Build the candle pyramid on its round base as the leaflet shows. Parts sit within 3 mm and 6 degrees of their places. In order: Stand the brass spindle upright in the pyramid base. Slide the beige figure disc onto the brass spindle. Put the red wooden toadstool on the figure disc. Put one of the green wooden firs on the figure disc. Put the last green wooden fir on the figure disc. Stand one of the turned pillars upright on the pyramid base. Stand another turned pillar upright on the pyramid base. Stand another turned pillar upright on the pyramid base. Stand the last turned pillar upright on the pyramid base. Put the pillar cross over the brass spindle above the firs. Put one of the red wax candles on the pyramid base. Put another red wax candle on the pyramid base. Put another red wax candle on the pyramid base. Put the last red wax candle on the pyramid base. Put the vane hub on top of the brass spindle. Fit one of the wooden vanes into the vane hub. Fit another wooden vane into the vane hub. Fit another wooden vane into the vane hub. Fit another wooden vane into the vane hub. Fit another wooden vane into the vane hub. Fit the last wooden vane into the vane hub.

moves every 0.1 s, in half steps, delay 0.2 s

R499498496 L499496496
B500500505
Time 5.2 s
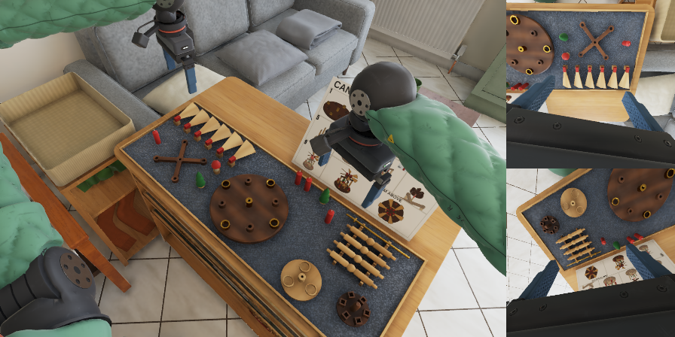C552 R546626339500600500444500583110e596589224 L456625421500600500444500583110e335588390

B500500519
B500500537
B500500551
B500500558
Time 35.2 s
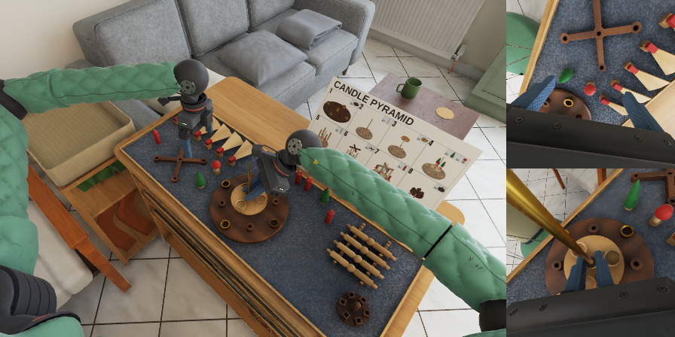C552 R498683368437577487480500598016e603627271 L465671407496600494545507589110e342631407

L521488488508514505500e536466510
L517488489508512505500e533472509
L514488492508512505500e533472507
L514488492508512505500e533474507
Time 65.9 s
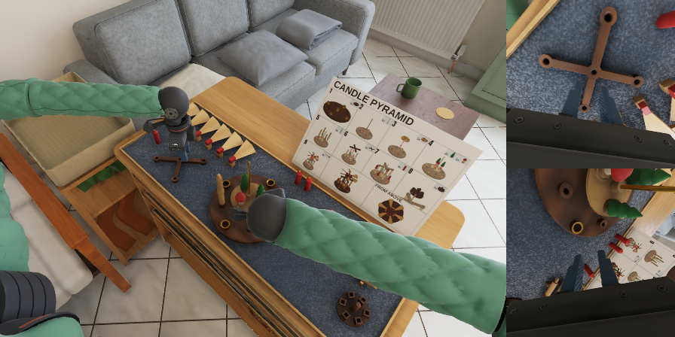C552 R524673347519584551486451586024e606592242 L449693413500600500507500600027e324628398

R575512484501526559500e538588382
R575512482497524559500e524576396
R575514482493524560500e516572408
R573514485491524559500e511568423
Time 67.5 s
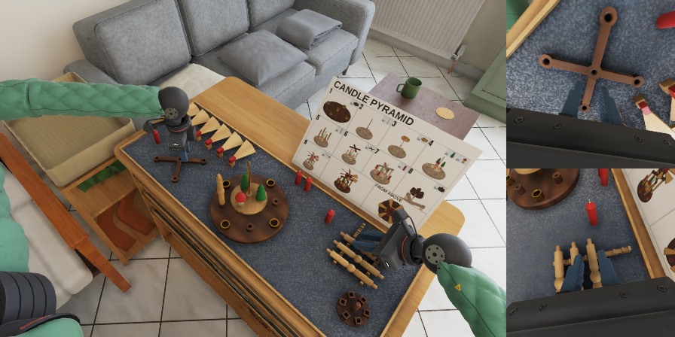C552 R571689338449571549569500572024e620637187 L449693413500600500507500600027e324628398

R499524498
R499530498
R500522500
R499514498
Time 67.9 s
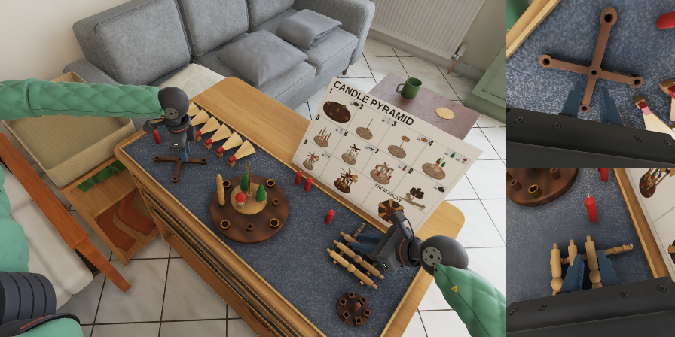C552 R571694338449571549569500572024e620639187 L449693413500600500507500600027e324628398

R499506498501500502476
hold
hold
hold
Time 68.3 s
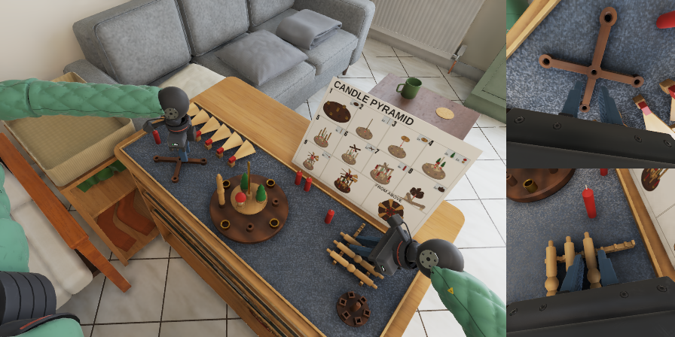C552 R571696338449570549569500572023e620640188 L449693413500600500507500600027e324628398

hold
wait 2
R499484498
R499470498e501486508 Le508498505
R496452500498500501500
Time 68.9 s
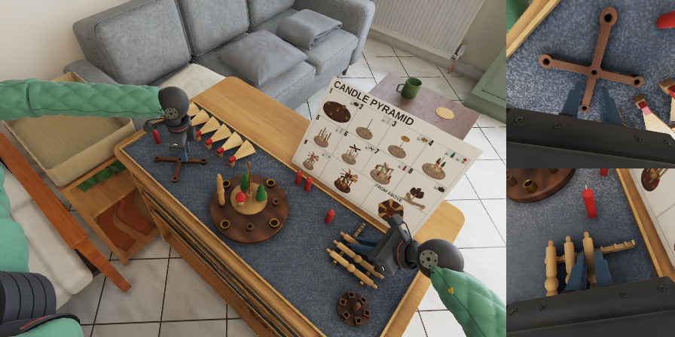C552 R571696338449570549569500572014e620640187 L449693413500600500507500600027e324628398

R489440504493504503500
R472436517479514512500
R455442528466522522500
R440454540455530528500e501450592
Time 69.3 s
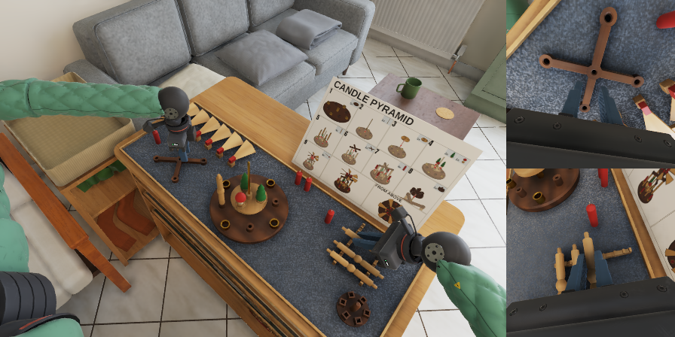C552 R570686339448571547571505570014e621633191 L449693413500600500507500600027e324628398

R430464546448536531500
R426474548444538528500
R422480549442538527500
R423486551440540523500e478446622
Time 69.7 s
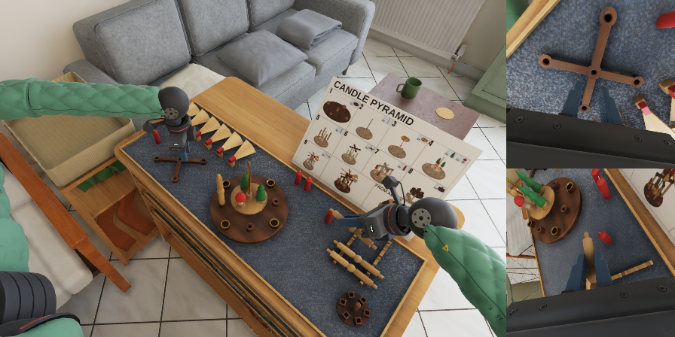C552 R559678347443574536579537549014e620625205 L449693413500600500507500600027e324628398

R423488551440540521500e471448625
R423488551438540517500e466454622
R424490548439540515500e459456621
R424490548438540511500
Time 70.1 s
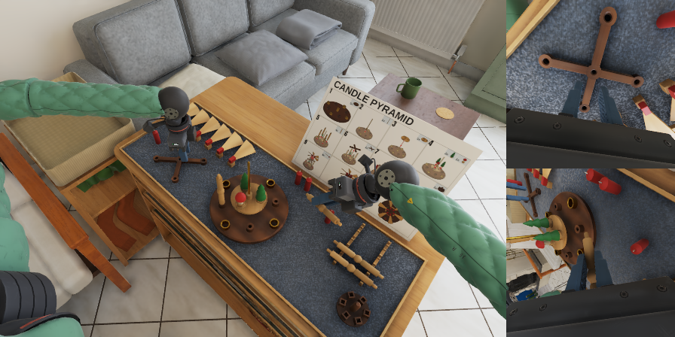C552 R540675360437576517576564495014e614610235 L449693413500600500507500600027e324628398

R423490551436540507500
R423490551436540505500
R425488550436540501500
R427484550437538498500e422462614
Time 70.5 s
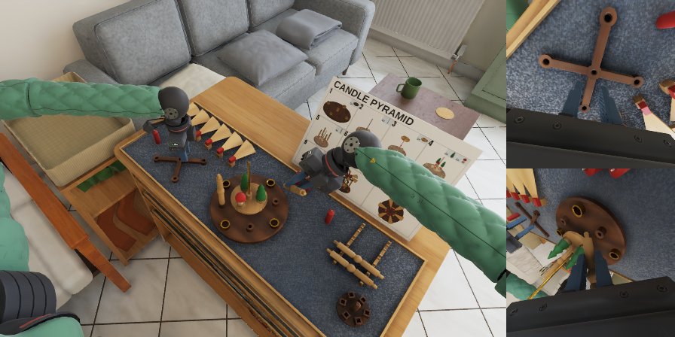C552 R523673371434575500563554444014e602600259 L449693413500600500507500600027e324628398

R428484547440536495500e416466610
R433490543447532495500e421480601
R442500537455526496500e432496586
R459516527471516496500
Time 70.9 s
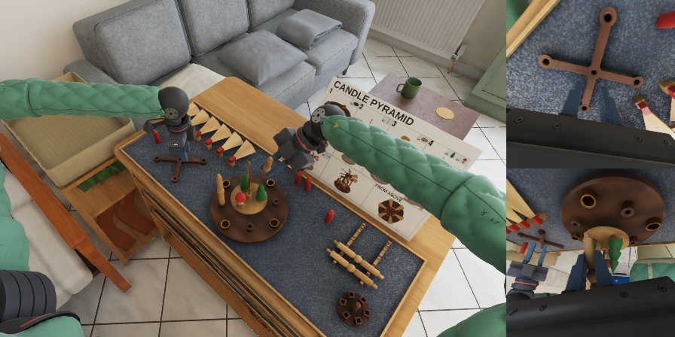C552 R507671382434573484543519412014e586591280 L449693413500600500507500600027e324628398

R474530516486508497500
R490530506496504500500
R497524499
R500512496500502500500
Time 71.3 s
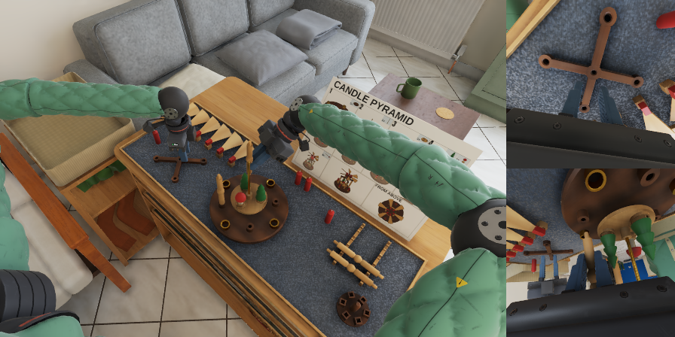C552 R499675388433571477533500406014e579592289 L449693413500600500507500600027e324628398

hold
hold
R499498498
R499502498
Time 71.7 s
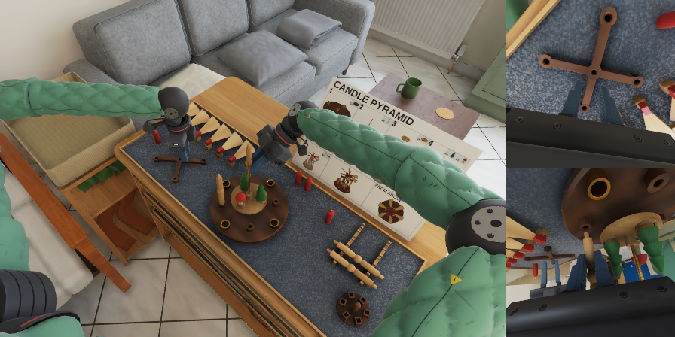C552 R499678388433571478532500405014e580593290 L449693413500600500507500600027e324628398

R501506497
R501508497
R501508497
R499508496
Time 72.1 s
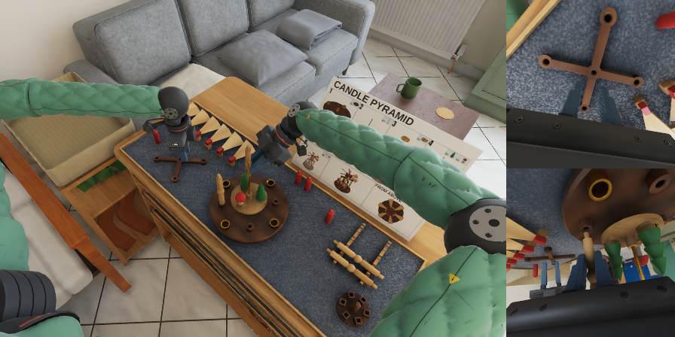C552 R499679388433571478532500405014e580594290 L449693413500600500507500600027e324628398

R499508496
R501508497
R499512498500500500500
R499510498
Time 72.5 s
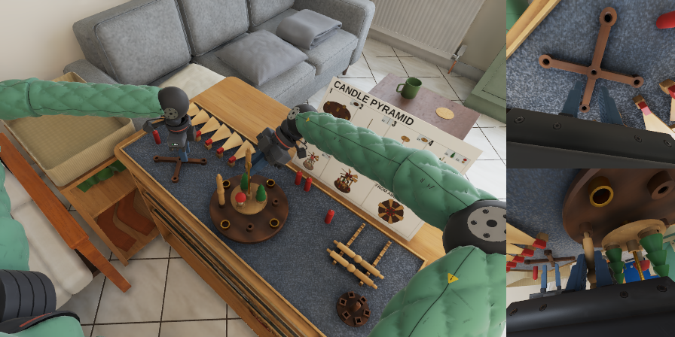C552 R499681388433571477532500405014e580596290 L449693413500600500507500600027e324628398

R499508498500500500500
hold
R501500497
hold
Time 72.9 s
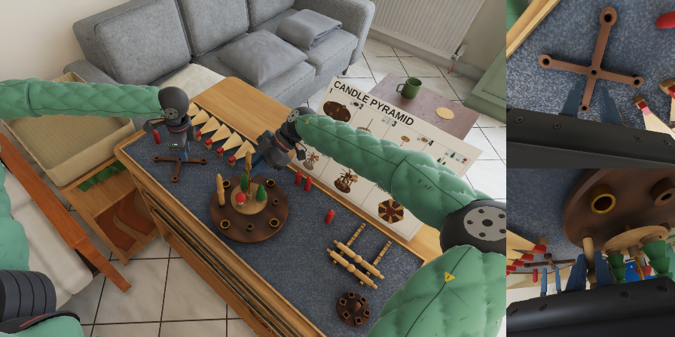C552 R499684388433571477532499405014e580597291 L449693413500600500507500600027e324628398

hold
R499498498500500500510
hold
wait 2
R506492498
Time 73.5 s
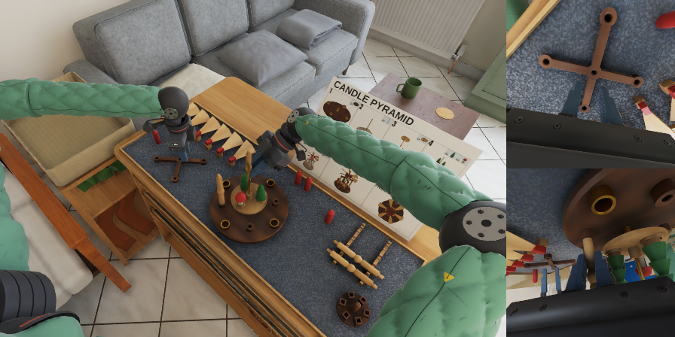C552 R499684388433571477532499405024e580597291 L449693413500600500507500600027e324628398

R513482501
R523472504
R531464507
R536466499504498500500
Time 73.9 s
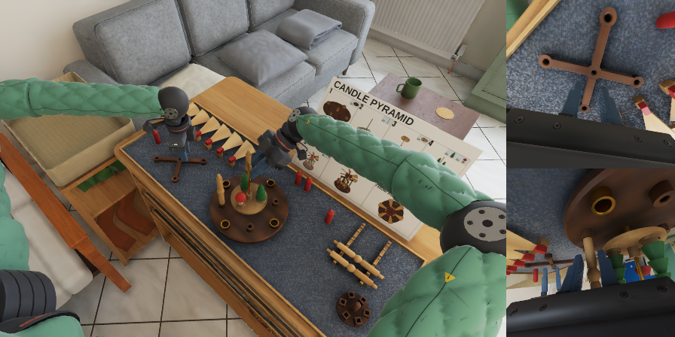C552 R500683389433571477532500405024e580597291 L449693413500600500507500600027e324628398

R545474483513492501500e519502478
R555482464527484504500e540508454
R562488448547474505500
R564494443560466507500
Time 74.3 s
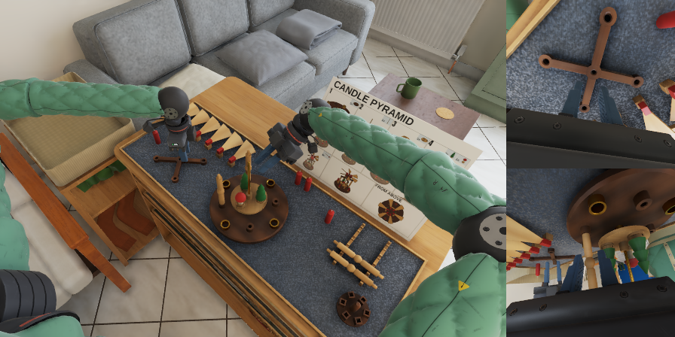C552 R510677388433572479536507407024e586594282 L449693413500600500507500600027e324628398

R563498441566460505500
R561500440566460500500
R560502438568460498500
R560502438566458494500e557550399
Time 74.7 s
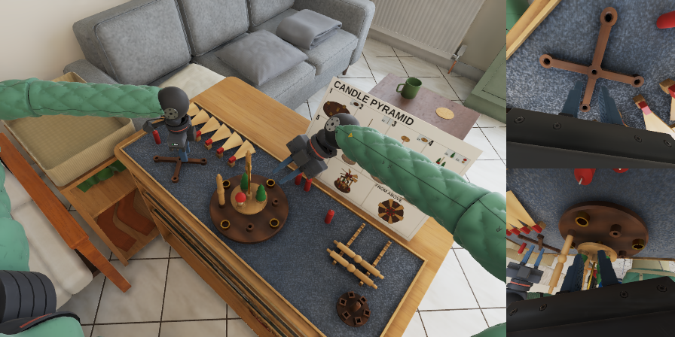C552 R523676376434575495557545431024e603601260 L449693413500600500507500600027e324628398

R558504439565458490500e548548402
R560504438564458488500e543554400
R562506438563460486500e538556393
R560508438564460482500
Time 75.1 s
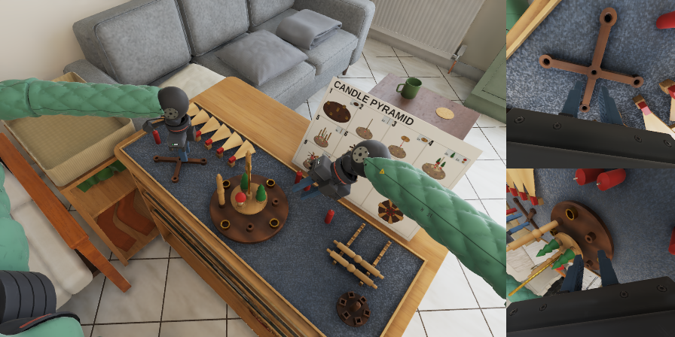C552 R535677365436576511573564474024e612608242 L449693413500600500507500600027e324628398

R557508437562458478500
R557510437561458474500
R557510437559460471500
R557514437557462470500e505552397
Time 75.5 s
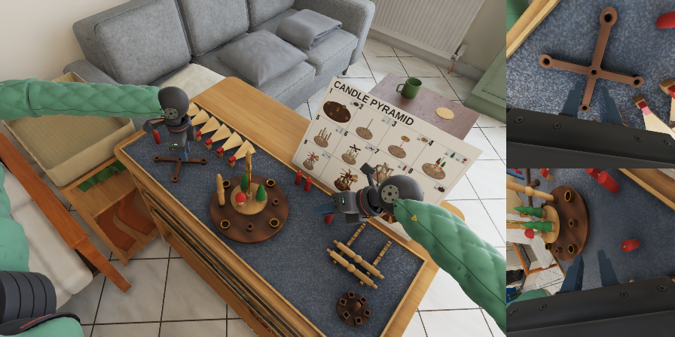C552 R549679350441575530580549534024e620623210 L449693413500600500507500600027e324628398

R554516441553466471500e498546406
R548520447544472475500
R537524458526482484500
R525528469512490491500
